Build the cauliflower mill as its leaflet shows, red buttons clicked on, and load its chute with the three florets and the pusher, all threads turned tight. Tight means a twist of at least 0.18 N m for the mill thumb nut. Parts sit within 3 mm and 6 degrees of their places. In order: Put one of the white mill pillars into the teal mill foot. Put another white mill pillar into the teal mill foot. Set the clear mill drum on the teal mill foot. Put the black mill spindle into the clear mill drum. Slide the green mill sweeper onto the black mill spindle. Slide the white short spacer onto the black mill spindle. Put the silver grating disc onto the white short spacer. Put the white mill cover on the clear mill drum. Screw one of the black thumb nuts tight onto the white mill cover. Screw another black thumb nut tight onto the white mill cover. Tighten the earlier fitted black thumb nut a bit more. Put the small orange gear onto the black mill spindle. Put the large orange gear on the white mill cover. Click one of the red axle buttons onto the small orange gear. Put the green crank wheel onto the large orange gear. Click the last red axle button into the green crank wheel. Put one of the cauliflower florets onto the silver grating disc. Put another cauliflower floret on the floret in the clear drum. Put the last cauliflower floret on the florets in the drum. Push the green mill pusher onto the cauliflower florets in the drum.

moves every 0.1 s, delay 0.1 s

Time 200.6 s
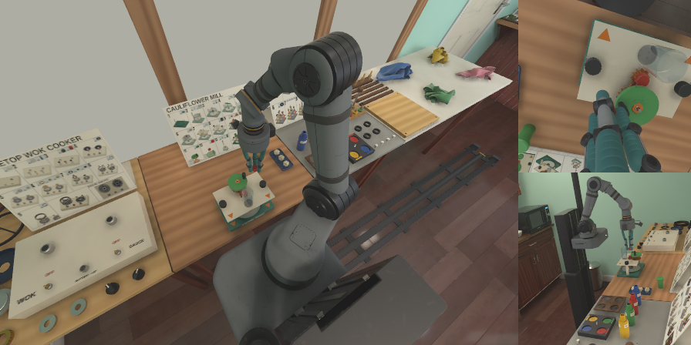C555 R493656364500600500499500400021e527545332 E469555

R461501491
R473510493500499501500
R486518497
R495520500
R500514500
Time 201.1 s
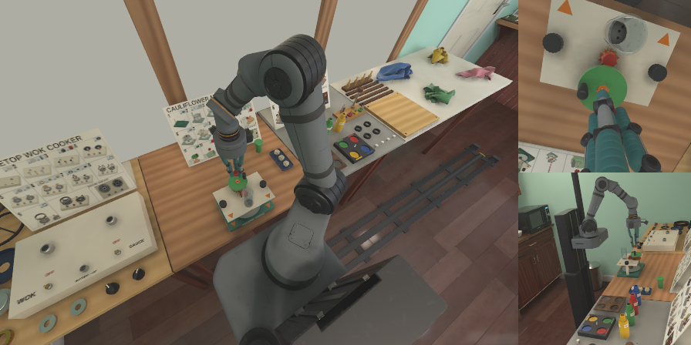C555 R478661361500600500500500400021e514548335 E469555

hold
hold
hold
R500509501
R500518501
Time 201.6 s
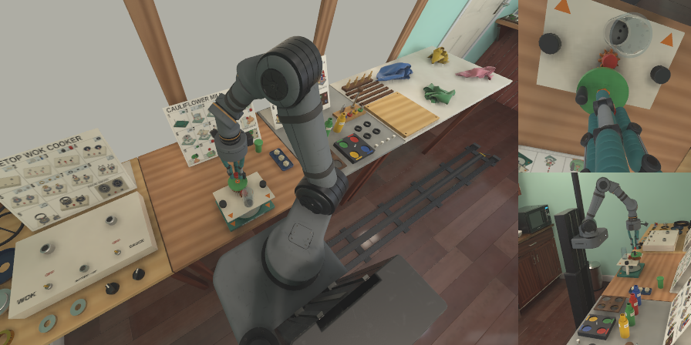C555 R478662361499600500500500400021e513548335 E469555

R500518500
R500512500
R500508500e498505502
R500508500e498506502
R500510500e496506503
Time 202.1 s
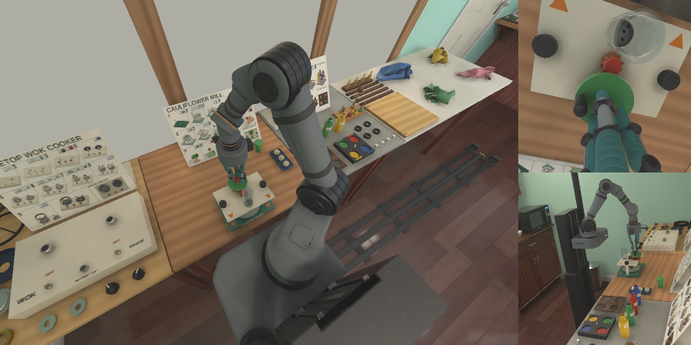C555 R478670361500600500500500400021e509552338 E469555

R499510501e496504503
R499505501e499502501
hold
hold
R499501501
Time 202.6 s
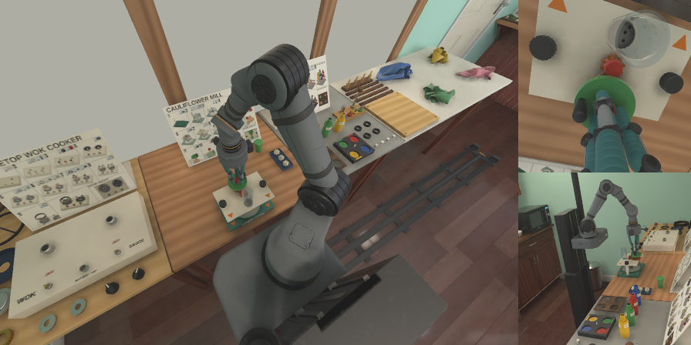C555 R478671361500600500500500400021e509552339 E469555

R499498501
hold
R499497501
hold
hold
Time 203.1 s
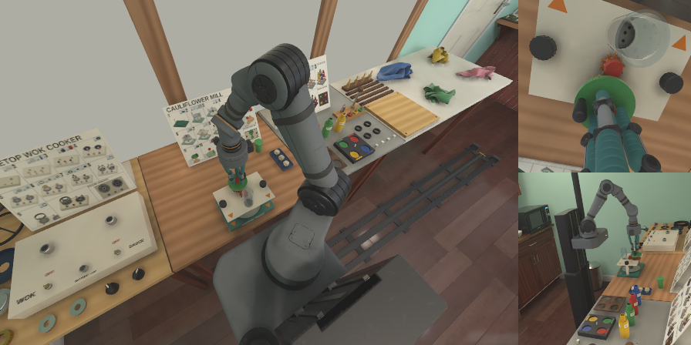C555 R478671360500600500500500400021e510552338 E469555

R499497501500500500512
hold
hold
hold
hold
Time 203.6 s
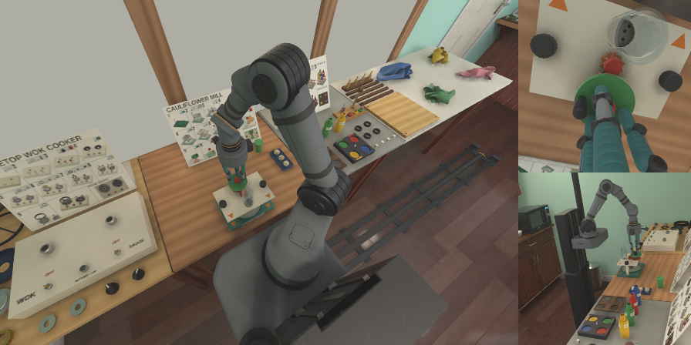C555 R478670361500600500500500400033e510552338 E469555

hold
R500488500
R501475501
R505471504500497500500
R511476508500492500512
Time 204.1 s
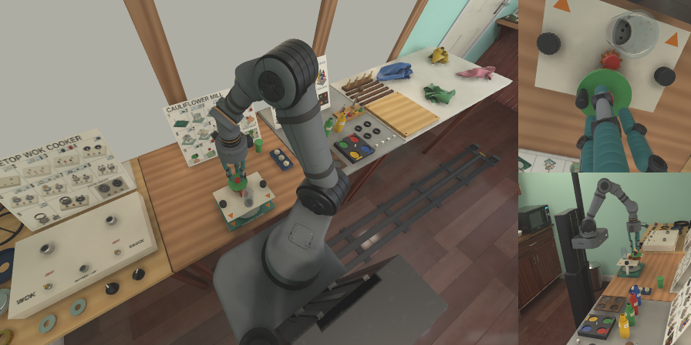C555 R479662361499600500501500400033e514548335 E469555

R521483517499485500500
R531491525499478500500
R538500530500474500500
R541507532500472500500
R541511533500471500500
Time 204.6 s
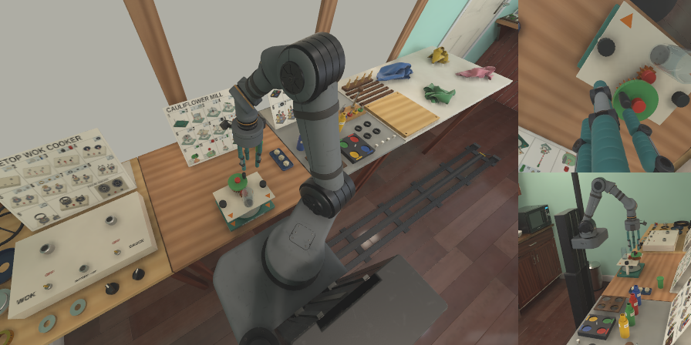C555 R495659375499600499540500409045e524548339 E469555

R539514533501471499500
R539517532501471499500
R539520531501472500500
R538522531501473500500
R537524530501473500500
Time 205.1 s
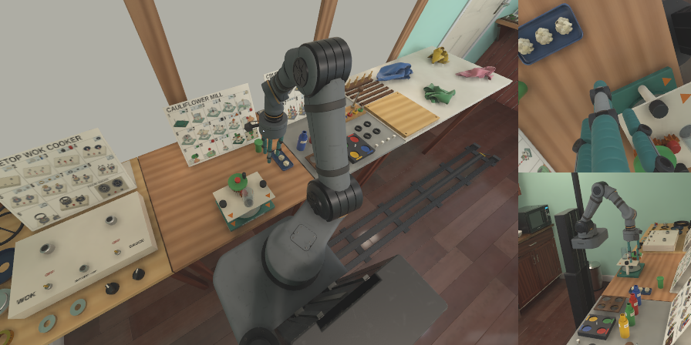C555 R514667390499600499578500437045e531553349 E469555

R535527529501474500500
R533530528501476500500e517526525
R529534524501479500500e516529523
R524536519501483500500
R513533512501489500500
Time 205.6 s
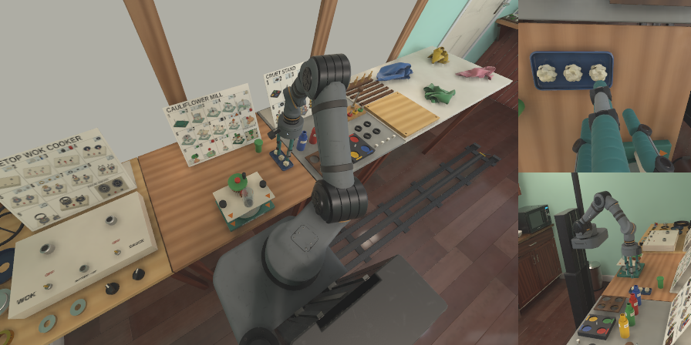C555 R532683404499600499597500476045e539566363 E469555

R504527505
R500515501
hold
hold
R499500500
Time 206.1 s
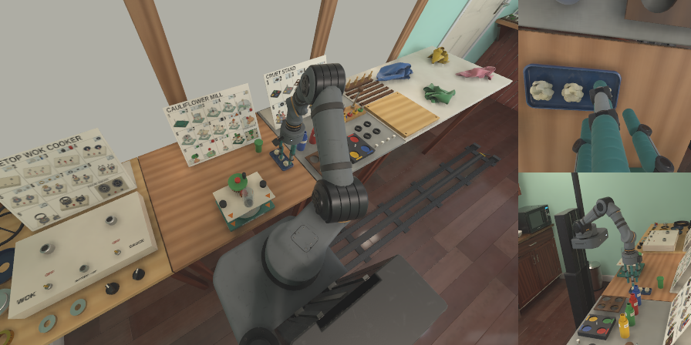C555 R534693407499600499598500482045e541574369 E469555

hold
hold
hold
R499500500
hold
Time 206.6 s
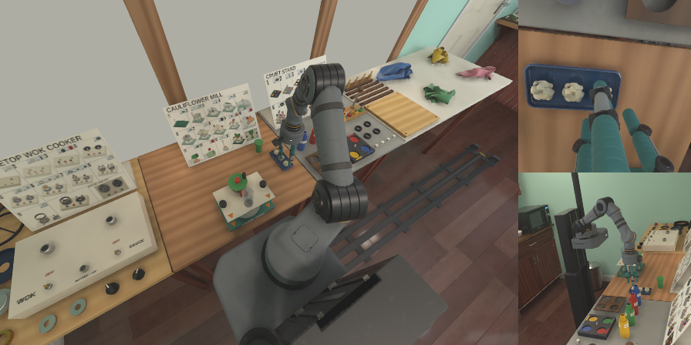C555 R534693407499600500598501482045e541574369 E469555

hold
hold
R500511500
R500523501
R500526502
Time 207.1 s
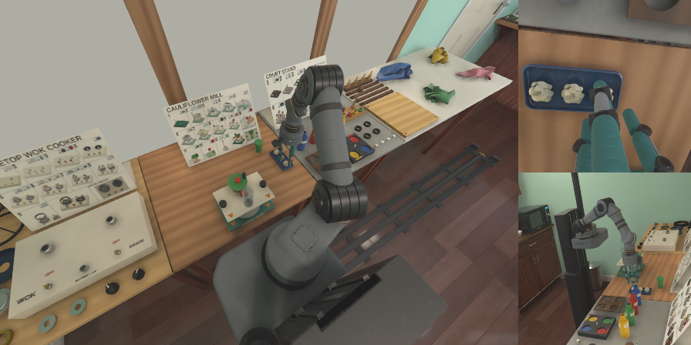C555 R534698407499600499598500482045e540577371 E469555

R500521501
R500512500
hold
hold
R500500500501500500480
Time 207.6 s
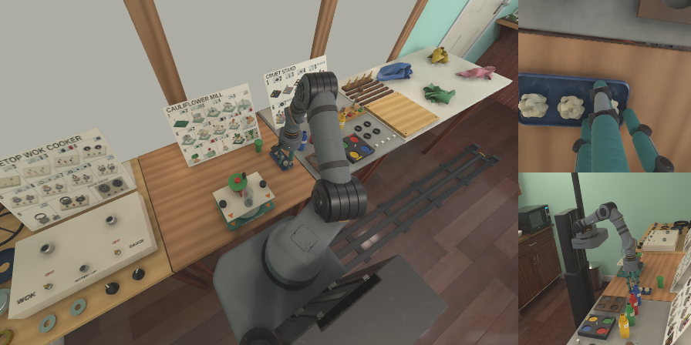C555 R534703407499600500598500482045e540582374 E469555

hold
hold
hold
hold
hold
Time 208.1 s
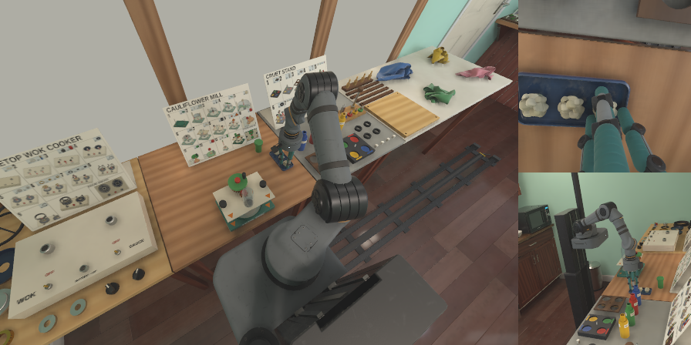C555 R534703407499600500598501482030e540581373 E469555

R500500500500500500495
hold
hold
hold
hold
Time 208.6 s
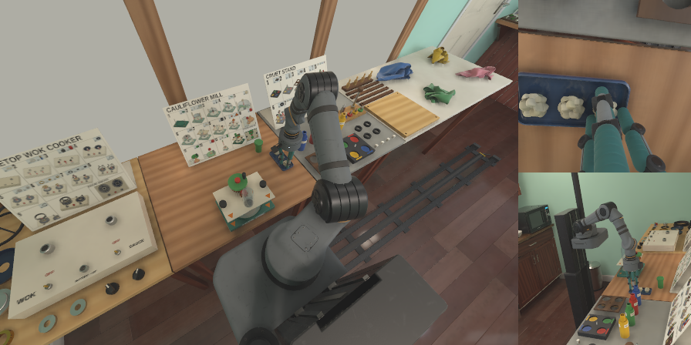C555 R534703407499600500598501482030e540581373 E469555

hold
hold
R501500500
hold
hold
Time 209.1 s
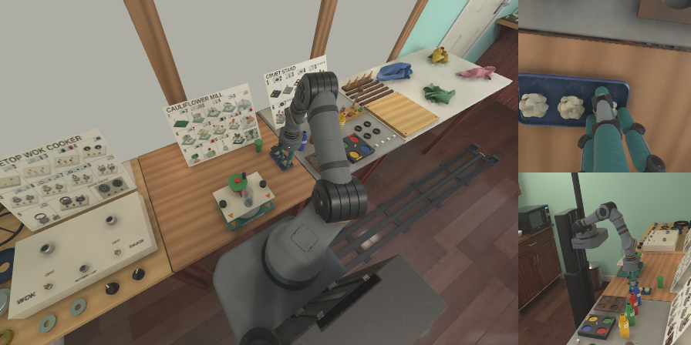C555 R534703407499600500598501482030e540581373 E469555

hold
R500487499
R498474497
R493465490499499500500
R487462481499498499500
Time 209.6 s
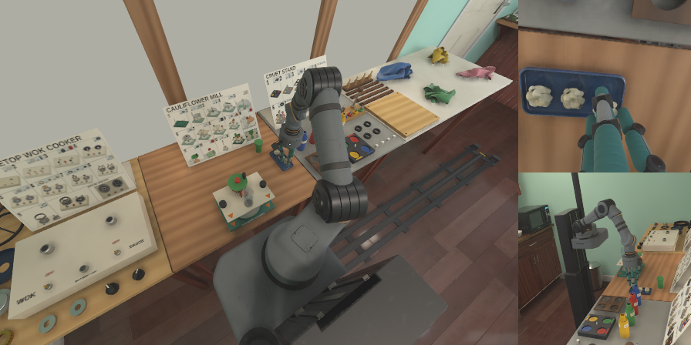C555 R533694405499600501598501483030e540574369 E469555

R482461474499497499500
R479464469499497500500
R477466466499497500500
R476468465499497500500
R475470464498497500500
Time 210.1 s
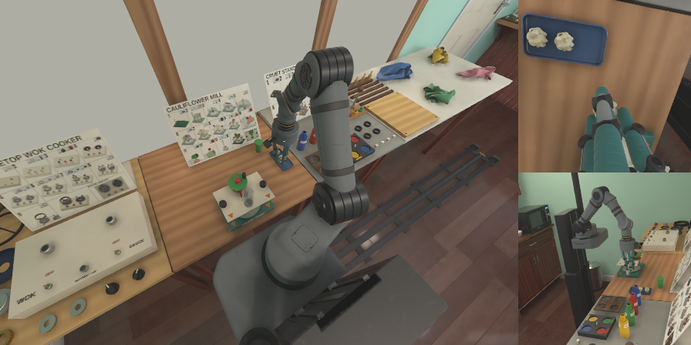C555 R522675389500600502599500488030e535556352 E469555

R474472463498496500500e495480465
R474473462499496500500
R474474461499497500500
R473475461498497500500
R472476462498496500500
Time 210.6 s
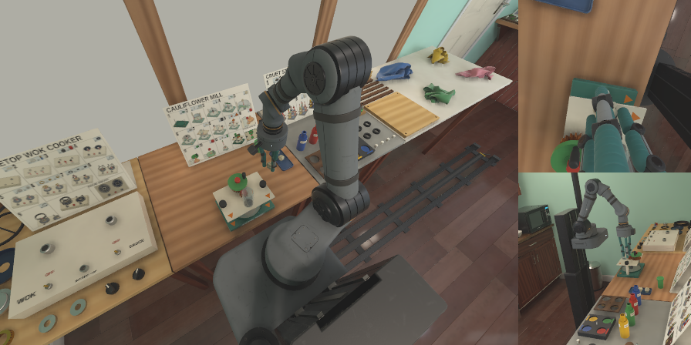C555 R510661371500600502600500494030e533548336 E469555

R472478461499496500500
R473480460499496500500
R472482459499496501500
R472486461498497501500
R478495468498497500500
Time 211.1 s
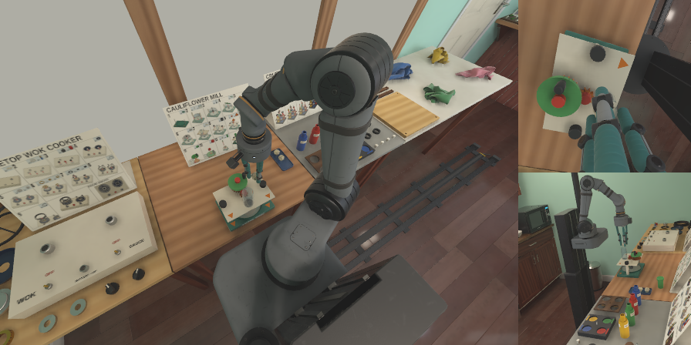C555 R494650348499600501600501501030e534541320 E469555

R484504478
R491513488
R496517495
R499512499
hold
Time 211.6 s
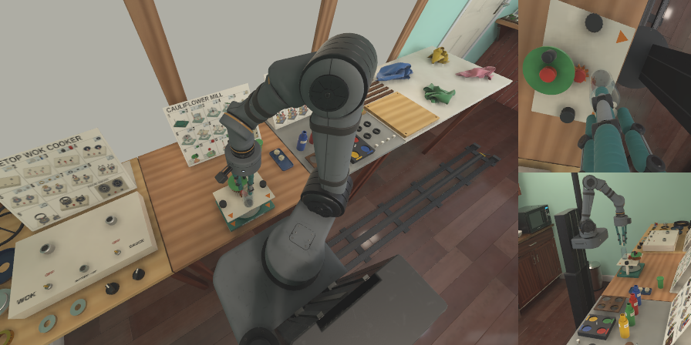C555 R490655341500600500600500503030e529542321 E469555

hold
hold
R500505500
R501510499
R500511499
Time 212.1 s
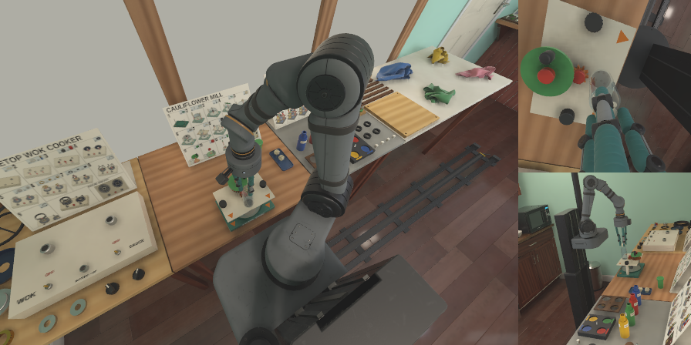C555 R490657341500600500600500503030e528542322 E469555

R500509500
R500506500
hold
hold
hold
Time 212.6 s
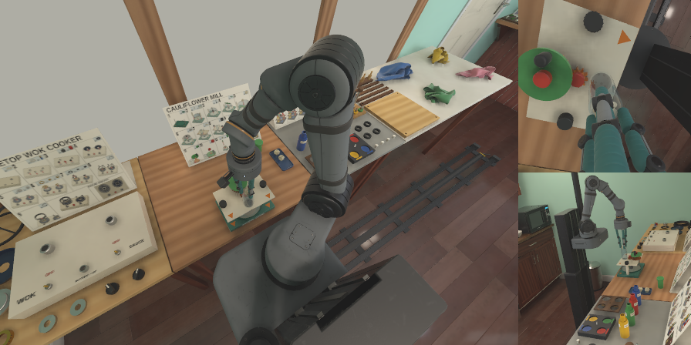C555 R490660341500600500600500503030e526543323 E469555

R500500500500500500514
hold
hold
hold
hold
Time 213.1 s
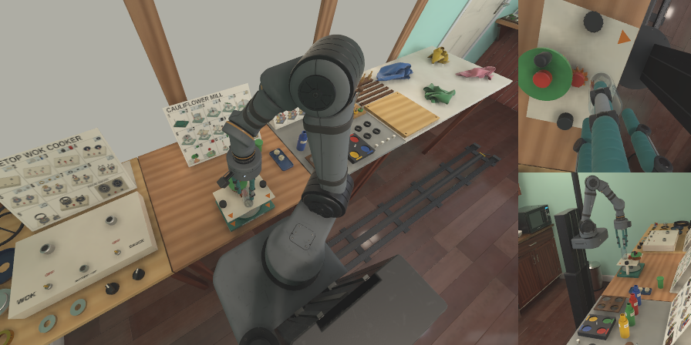C555 R490660341500600500600500503044e526543323 E469555

hold
hold
hold
R501491502
R504483506
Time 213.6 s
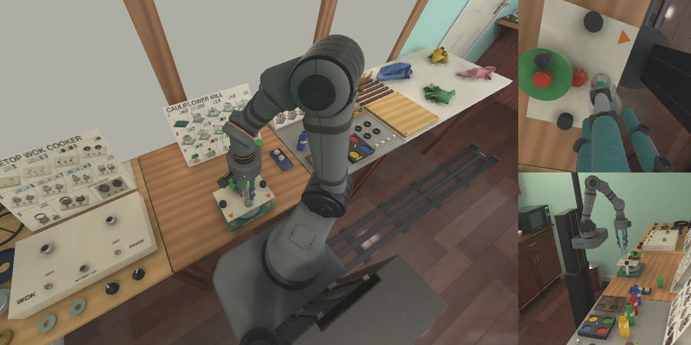C555 R490659341500600500600500503044e527542322 E469555

R510485518
R516493530500500500503
R521501541500500500503
R524507546
R526511548
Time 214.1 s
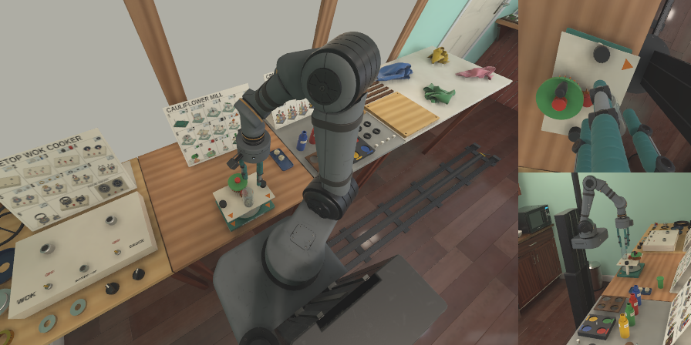C555 R498656358499600499600501503047e531543327 E469555

R526513548
R525515548
R525517548e504518532
R525519547
R525520546
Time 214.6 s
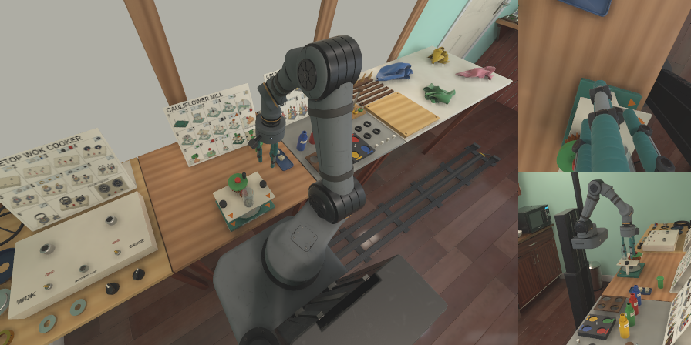C555 R512664384499600499600501503047e532551345 E469555

R523522546
R522524545
R522527544
R522530542
R519533537
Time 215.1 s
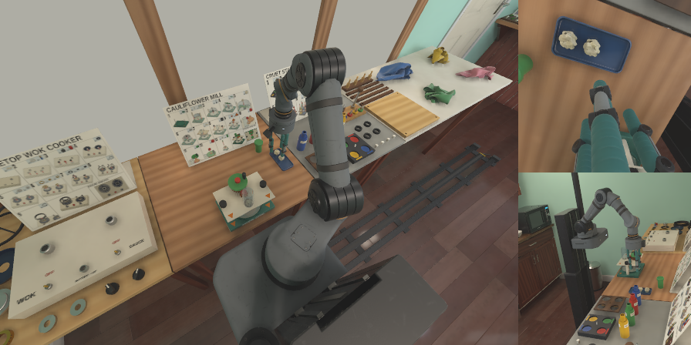C555 R524678407499600499600501503047e535565365 E469555

R515536531
R509534519
R503528508
R500515502
R499505501
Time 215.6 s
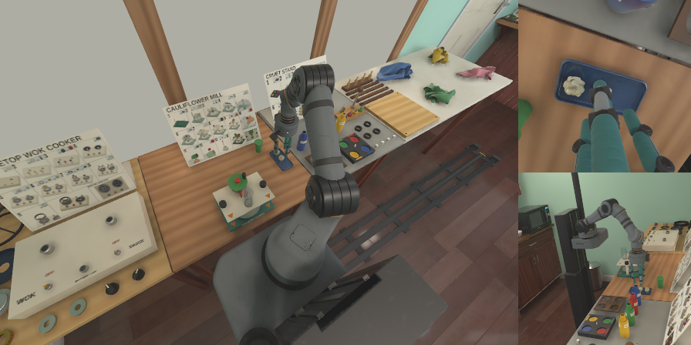C555 R529693416500600500600500503047e536578374 E469555

hold
hold
R500511500
R500523499
R499526500
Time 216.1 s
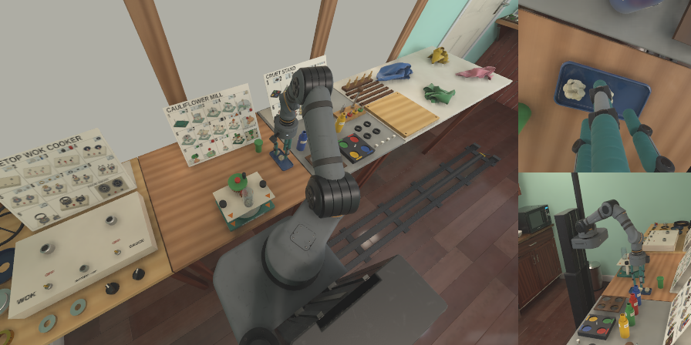C555 R529696416500600500600500503047e536579375 E469555

R499521501
R500512500
hold
hold
R500500500500500500479
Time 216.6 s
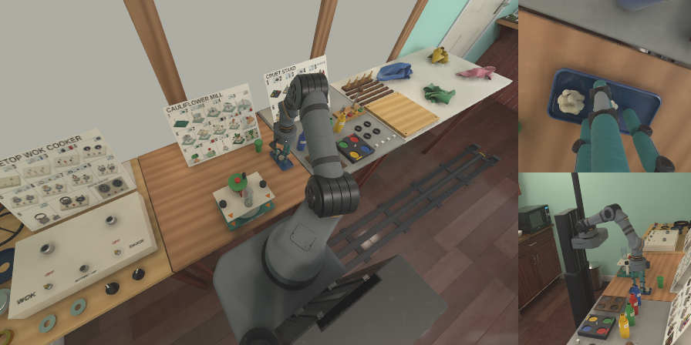C555 R529703416500600500600500503047e535585378 E469555

hold
hold
hold
hold
hold
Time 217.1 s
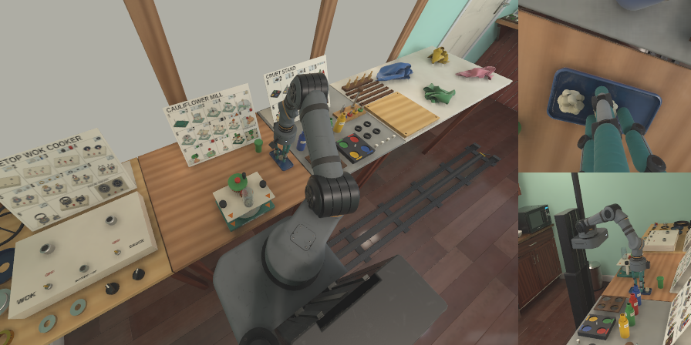C555 R529703416500600500600500503030e535585378 E469555

hold
R500500500500500500495
hold
hold
hold
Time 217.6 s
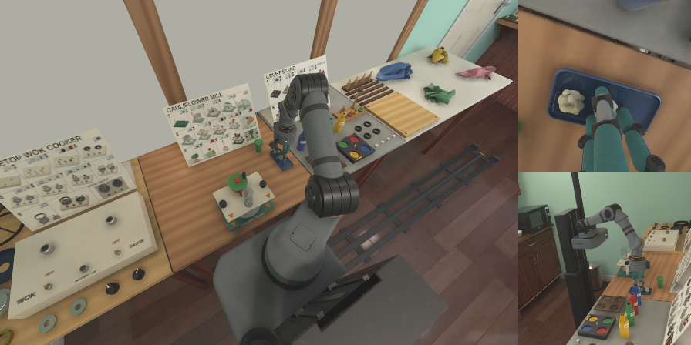C555 R529703416500600500600500503030e535585378 E469555

hold
R499487499
R498473496e502483488
R494464487
R489461477
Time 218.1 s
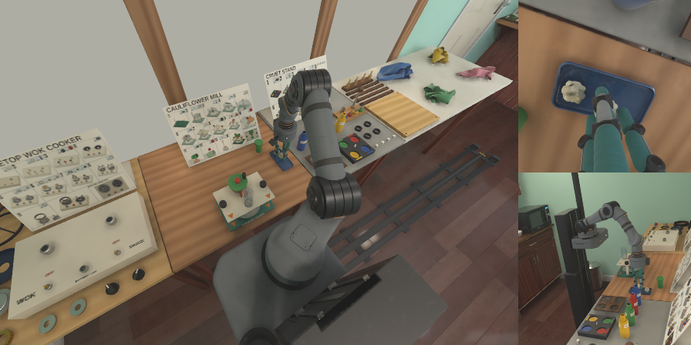C555 R527694414500600501600500503030e536578373 E469555

R483462469
R481464465
R480467462
R479468460
R479470459
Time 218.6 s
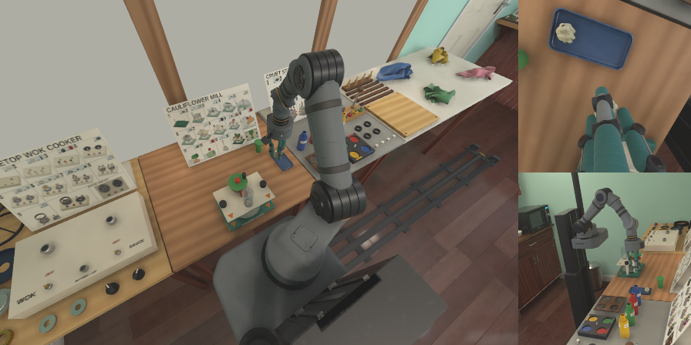C555 R519676398500600502600500503030e533562359 E469555

R478472458
R477474457
R477474457
R477475457
R477477456
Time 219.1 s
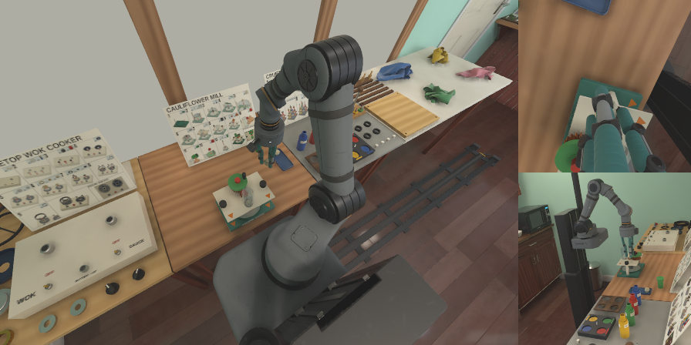C555 R506660373499600502600500503030e531547335 E469555

R476479455
R475480455
R475483455
R477487456
R481494463
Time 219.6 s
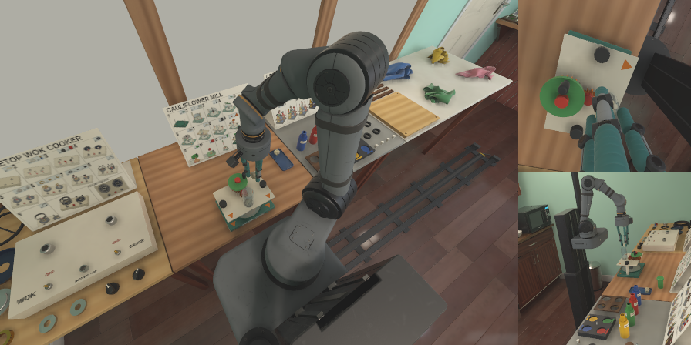C555 R494650349499600501600500503030e533541321 E469555

R486502473
R491512485
R496518494
R499513499
hold
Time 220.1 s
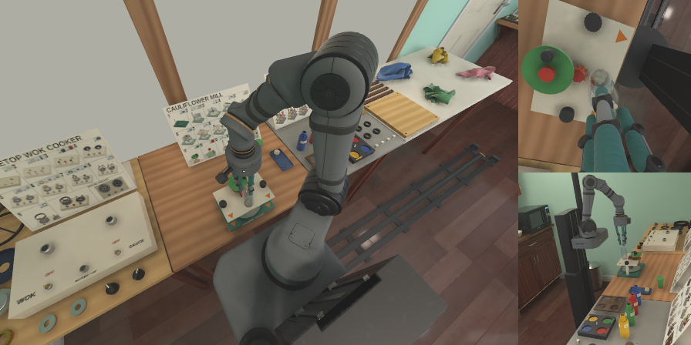C555 R490655341500600500600500503030e529541321 E469555

hold
R500500500
hold
R500503501
R500507501
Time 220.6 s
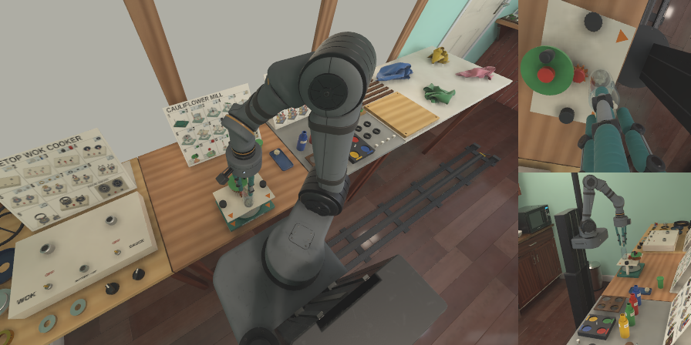C555 R490656341499600500600501503030e529542321 E469555

R500510500
R500511500e494505502
R500508500
hold
R500500500
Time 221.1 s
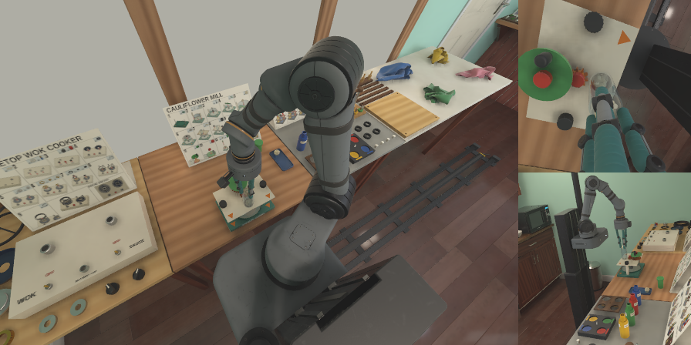C555 R490660341500600500600500503030e525543323 E469555

hold
hold
R500500500500500500514
hold
hold
